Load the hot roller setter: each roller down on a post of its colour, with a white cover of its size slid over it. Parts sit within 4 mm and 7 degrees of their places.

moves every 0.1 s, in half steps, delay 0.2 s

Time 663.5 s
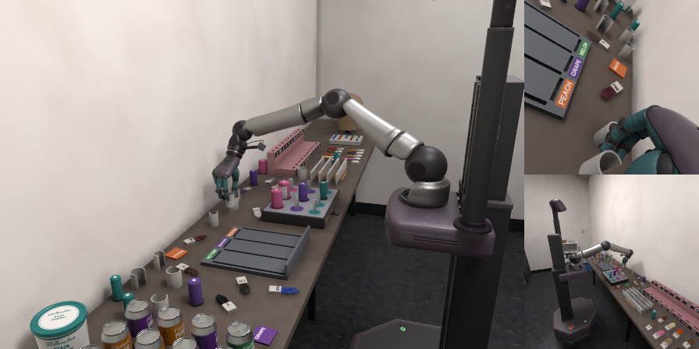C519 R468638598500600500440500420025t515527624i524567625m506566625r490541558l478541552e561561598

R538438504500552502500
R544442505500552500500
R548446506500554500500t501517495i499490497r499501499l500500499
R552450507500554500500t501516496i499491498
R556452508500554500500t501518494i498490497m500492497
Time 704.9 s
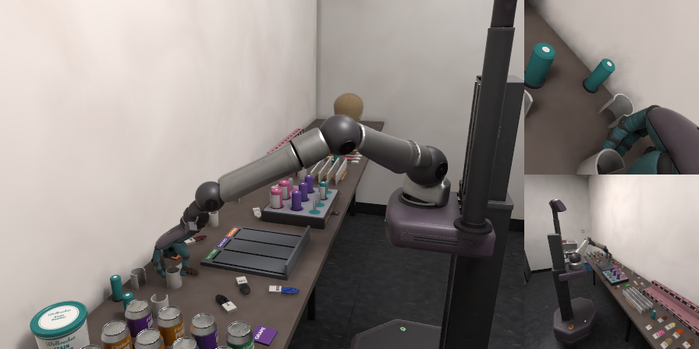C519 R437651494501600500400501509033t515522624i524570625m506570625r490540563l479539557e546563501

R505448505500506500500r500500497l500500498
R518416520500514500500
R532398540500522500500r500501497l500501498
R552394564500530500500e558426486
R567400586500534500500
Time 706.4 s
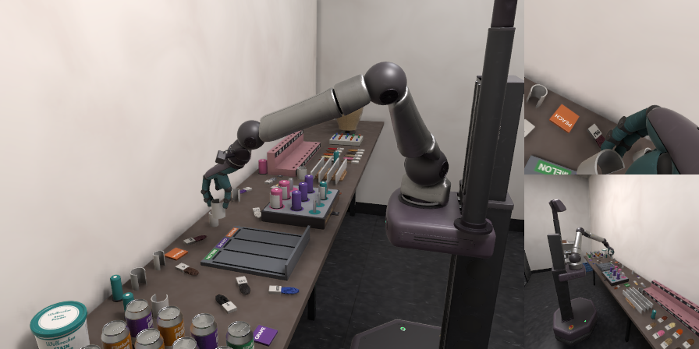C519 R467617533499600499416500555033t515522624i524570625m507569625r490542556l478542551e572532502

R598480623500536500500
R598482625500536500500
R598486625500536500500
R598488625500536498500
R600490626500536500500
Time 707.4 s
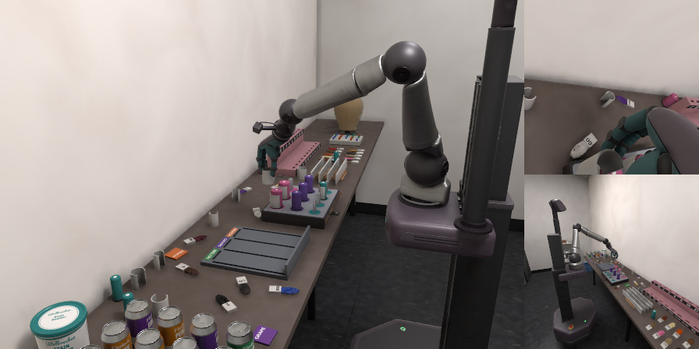C519 R504611582499600499451500587033t515522624i524570625m507569625r490542556l478542551e584522510

R600506624500536500500
R600508624500536500500t503521494i498489497r500501500
R600510626500536500500
R598514623502536498500
R592522616502534500500
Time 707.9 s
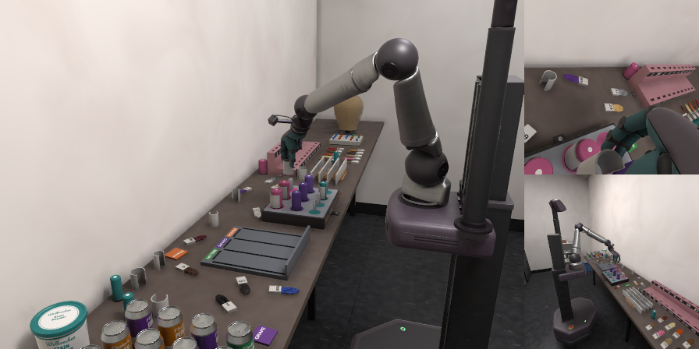C519 R523612606499600499473501596033t515522624i524570625m507569625r490542556l478542551e581521517

R581530601502532500500
R560538574500524500500
R539540547500518500500
R521530525t501521495i499489497m499490496
hold
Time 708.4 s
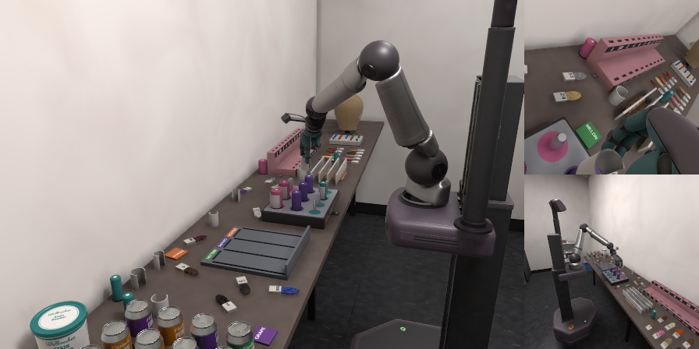C519 R539617627499600500495500600033t516522624i523570625m507569625r490543556l478542551e573523528

hold
R504500501500502500500
hold
hold
R500514500500502500500
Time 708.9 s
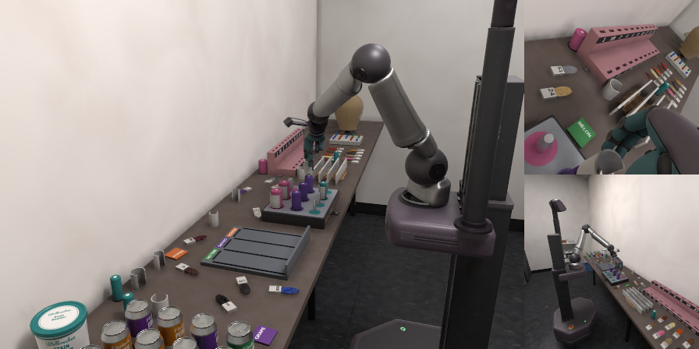C519 R541621630499600500500500600033t516521624i524569625m506568625r490543556l478542551e570524530

R498530500500504500500t500522495m500491497
R498542500
R500544500
R502544500
R502544500
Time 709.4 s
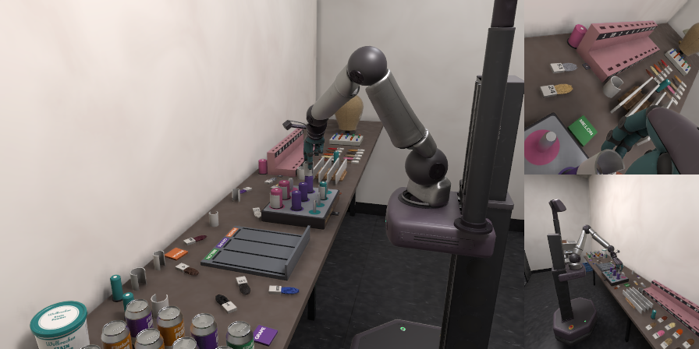C519 R541624630499600499502501600033t515522624i524569625m506569625r490543556l478542551e567526531

R502546500
R502548500
R502546500
R502546500
R502544500
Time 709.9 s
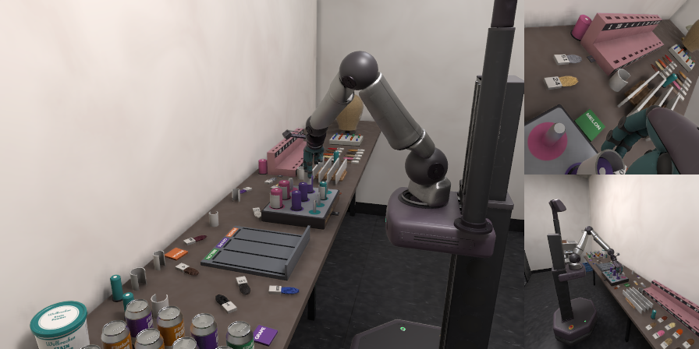C519 R541633630499600500502501600033t515522624i524569625m506569625r490543556l478542551e562529534

R502540500
R502528500
hold
hold
hold
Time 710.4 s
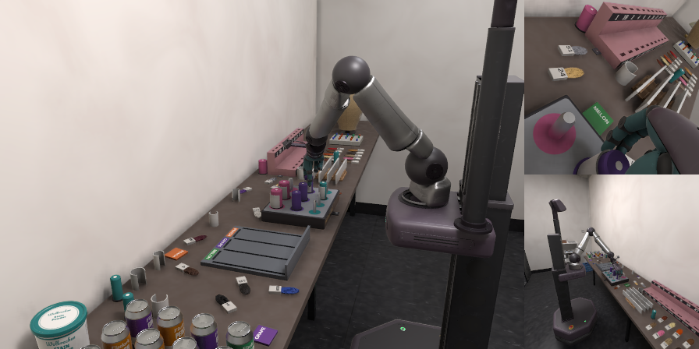C519 R541640630499600500502500600033t514521624i524569625m506568625r490543556l478542551e558532537

R502504498t502517496i499493498m500493498
R502498498t501506499i500498499m500498499
R502496500t500499500i500501500m500501500
R502494500t500497500i500503500m500503500
R502476500t500495500i500505500m500505500
R502456500t501494500i500508501m500509501r500498503l501498502
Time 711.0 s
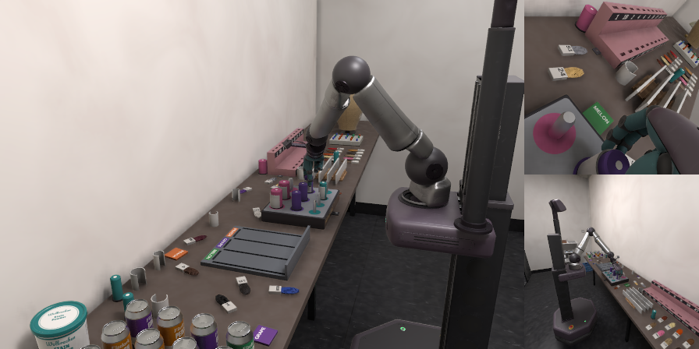C519 R541640630499600500502501600036t514520624i524570625m506570625r490543556l478542551e559532536

R502430500t501496500m500507501r500497504l500499503
R502416500t501496500i500506500m500506500r500498507l501498506
R502418500i500503500m500503500l500499503
R502434500t500499500r500500504l501498503
R502458500l500499503
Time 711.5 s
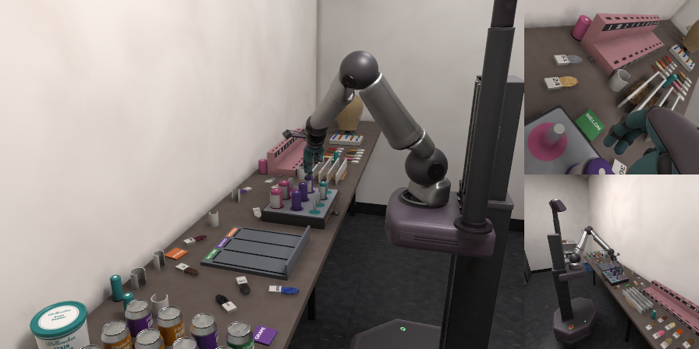C519 R541630630499600500502500600051t515513624i524580625m506580625r490540562l479540555e563529533

Rr500500502
Rr500500502
Rl500500501
hold
hold
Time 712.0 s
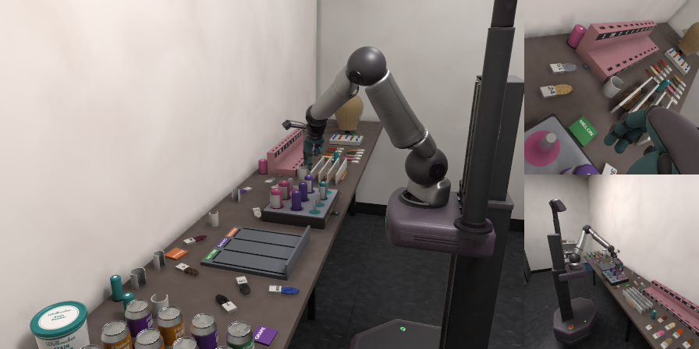C519 R541623630499600500502501600053t515513624i524581626m506581625r490540566l478539559e567526531

hold
hold
hold
R502502498
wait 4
B501502500
B502509500
R500498500 B503521500
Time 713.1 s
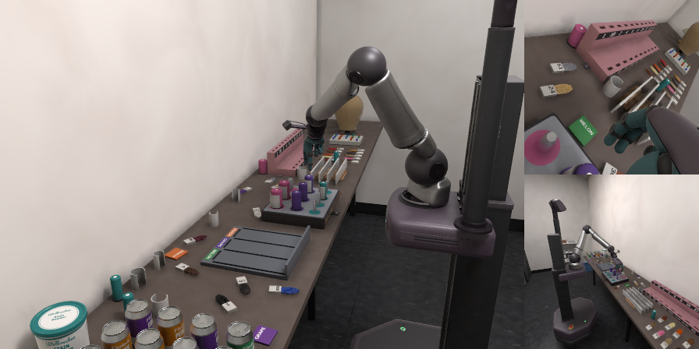C519 R541623630499600500502501600053t515513624i524581626m506581625r490540566l478539559e567526530

B504533500
B505543500
B507551500
B508558500
B509563500
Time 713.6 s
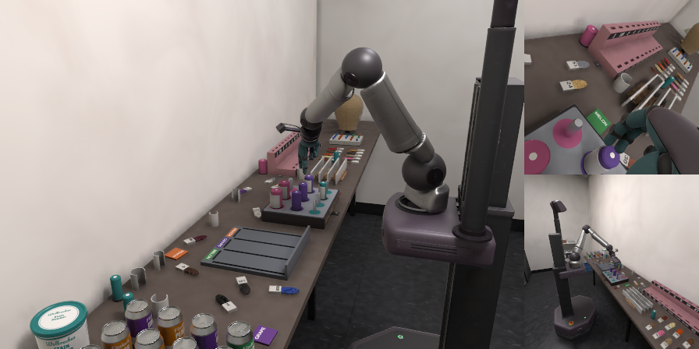C519 R534623617499600499502501600053t515513624i524581626m506581625r490540566l478539559e561526520

B509567500
B509569500
B509569500
B509567500
B509564500
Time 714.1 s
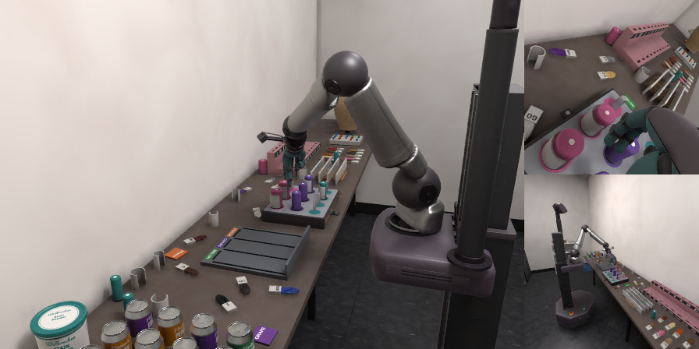C519 R518623586499600499502501600053t515513624i524581626m506581625r490540566l478539559e546526490

B508558500
B507551500
B505542500
R503500503 B504532499
B503522500
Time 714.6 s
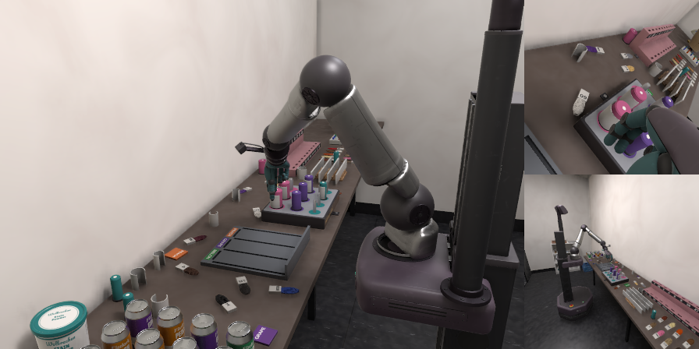C519 R504623559499600500502500600053t515513624i524581626m506581625r490540566l478539559e531526461

B502511500
hold
hold
hold
hold
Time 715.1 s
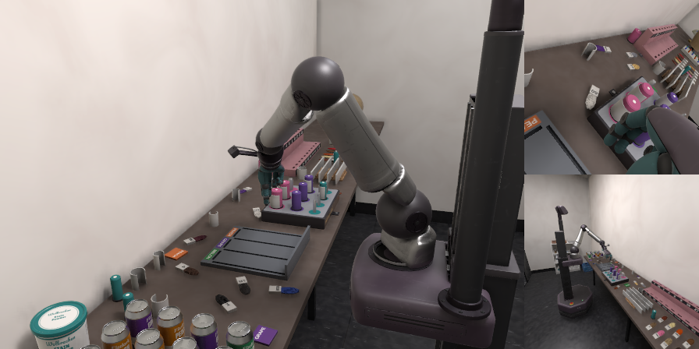C519 R500623552499600500502500600053t515513624i524581626m506581625r490540566l478539559e526526452

hold
hold
hold
R493502486500492500500
R480504471500484500500
R464508449500472500500
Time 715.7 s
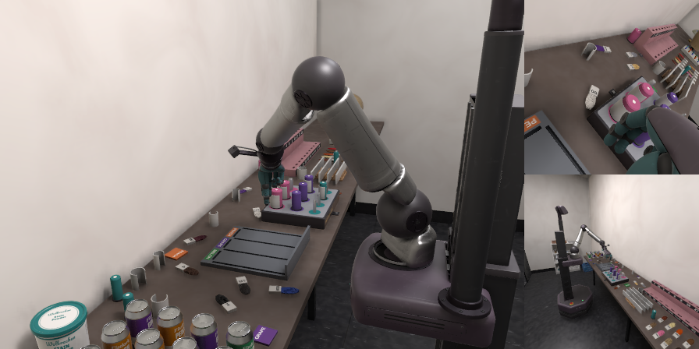C519 R500623552499600500502500600053t515513624i524581626m506581625r490540566l478539559e526526452

R451510432500464500500
R443512420500456500500
R437512413500452500500
R433512410500450500500
R432514408500450500500
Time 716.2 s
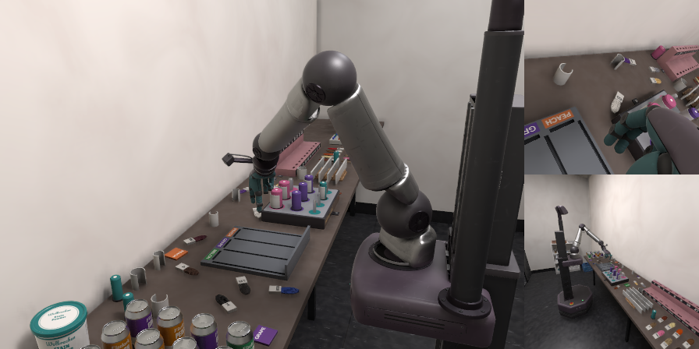C519 R492625541499600500481500598053t515513624i524581626m506581625r490540566l478539559e531523449

R432514408500450500500
R434514406500450500500
R434514406500450502500
R434514406500450502500
R432514406500448502500
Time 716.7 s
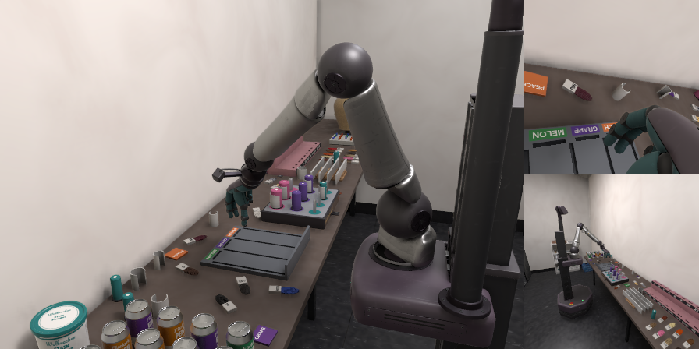C519 R479628523500600500450500587053t515513624i524581626m506581625r490540566l478539559e538520448

R432512408500448500500
R432512408500448500500
R432512408498450500500
R434514408498450502500
R434512408498450502500
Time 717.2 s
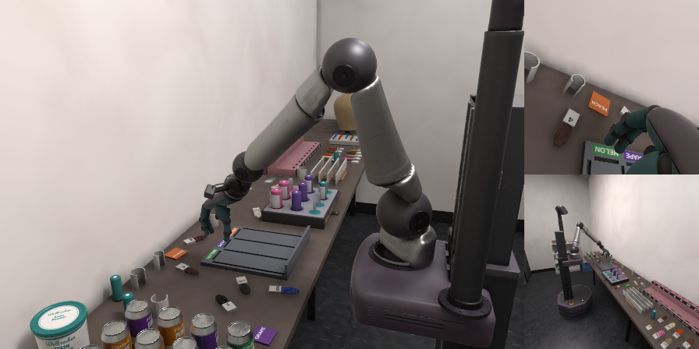C519 R465631505500600500423500564053t515513624i524581626m506581625r490540566l478539559e540518451

R434512406500450502500
R432512406500450502500
R432514406500448502500
R432514408500448502500
R434514408500448500500
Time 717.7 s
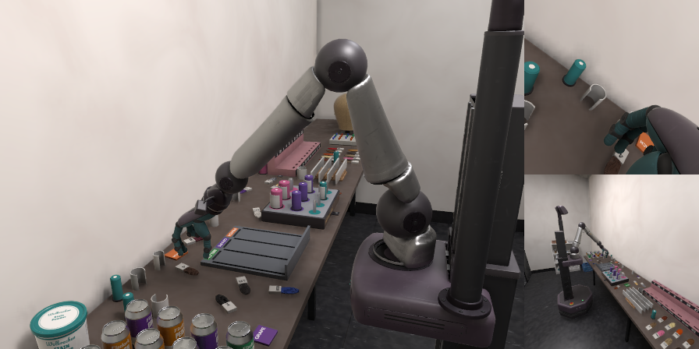C519 R452634486500600500406500535053t515513624i524581626m506581625r490540566l478539559e538519458

R436516408500450500500
R440522416498454500500
R448528427498458502500
R464532449498466502500
R478532469500476502500
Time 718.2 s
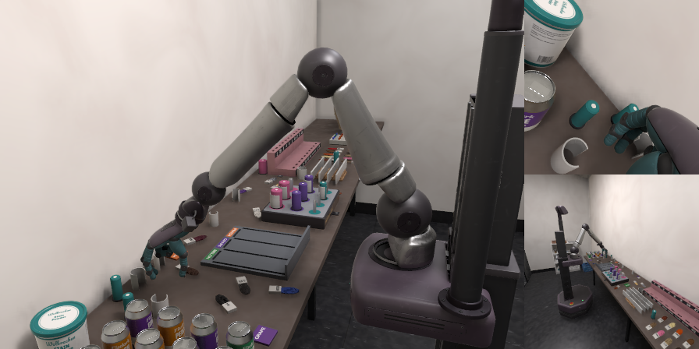C519 R439637469501600501400501502053t515513624i524581626m506581625r490540566l478539559e530523467

R491522486500486502500
hold
hold
hold
R502500500
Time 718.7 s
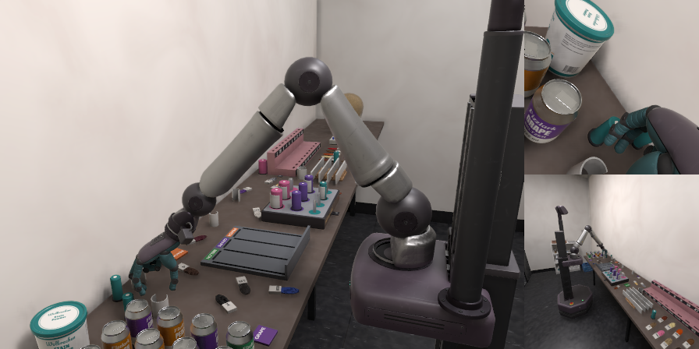C519 R435642463500600500401500489053t515513624i524581626m506581625r490540566l478539559e524528474

hold
R502502500
R502518500
R502536500500500498500t500505500i500495500m500495500
R502546500
R502544500t500505500i500495500m500495500
R502532500t500504500i500495500m500495500
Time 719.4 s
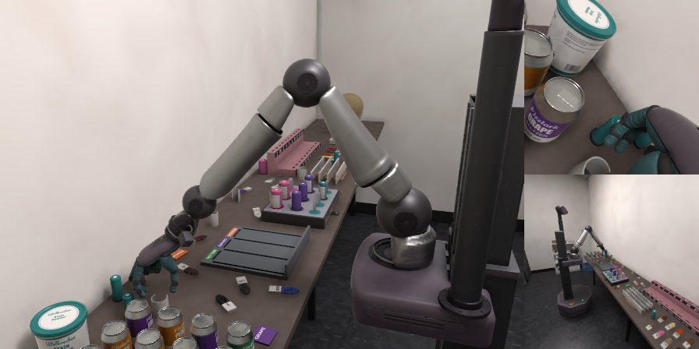C519 R435645463500600500401500489051t515514624i524580626m506580625r490540566l478539559e523529475

Rt500504500i500494500m500495500
Rt500504500i500494500m500495500
Rt500504500i500494500m500495500
Rt500501500i500499500m500499500
Rt501509499i499496499m500497499r500500499l501501499
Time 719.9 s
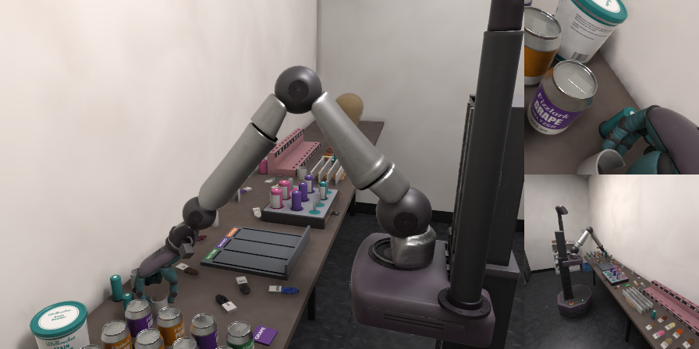C519 R435651463501600500401501489037t515520624i524571626m506571625r490540566l478539559e519532475

Rt501517496i499493498m500493497r500500497l501501497
Rt502523494i499490497m500490496
Ri499490497r500500497l500500497
Rt502522494i498488497m500489496r500500497l500500498
Rl500500498
Rr500500497l501501498
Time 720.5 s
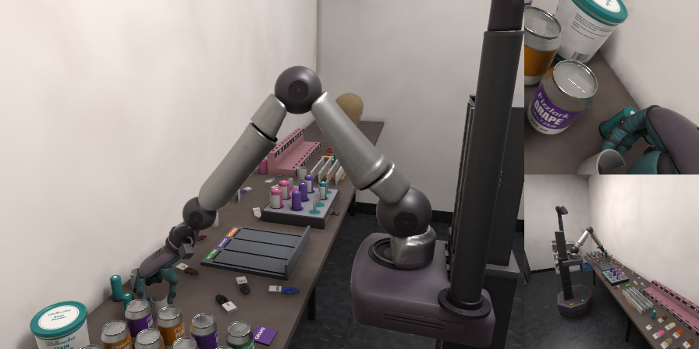C519 R435651463501600500401501489033t515522624i524569625m506570625r490540563l479540556e519532475

hold
R502496500i499488497r500500497l500501498
hold
hold
R503476503498502500500r499501498l500501498
R505452505498506500500
